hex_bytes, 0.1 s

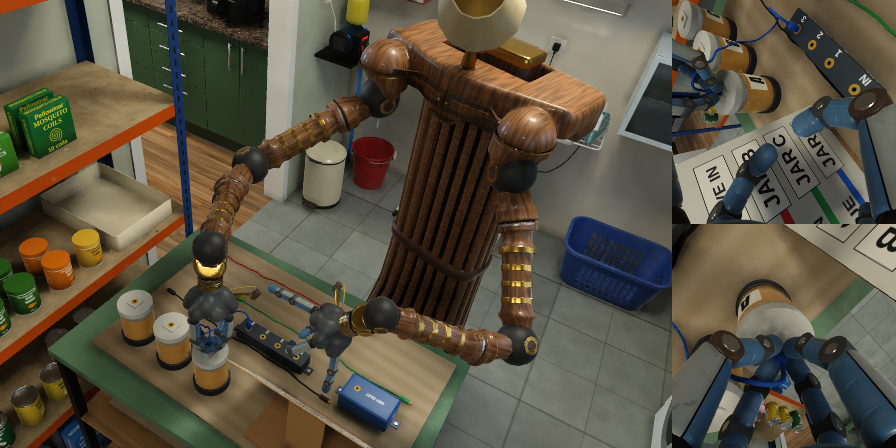R -193 1188 890, 1 97 -23, -53 -19 -83, 11, tips 0 -16 179, 12 1 179, 0 15 180, -20 0 179. L 19 1161 898, -66 71 25, 53 21 82, 28, tips 0 24 163, 146 0 158, 0 -23 163, -146 0 157. Base. Camera 1364, 7 65 76, 99 -11 0

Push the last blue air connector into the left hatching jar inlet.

800800800800800800E808007CE7FF84B8007FE8008387FF7D48007FF800800800800800800DAF800800800800800800800800800800800800800800800
